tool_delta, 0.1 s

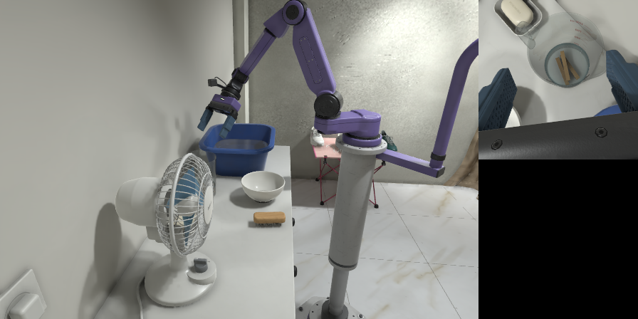R -99 327 985, -46 75 -48, -75 -4 66, 94. Camera 557, -1 41 91, 100 2 0

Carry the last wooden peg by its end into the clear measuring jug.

R488496478495511507500
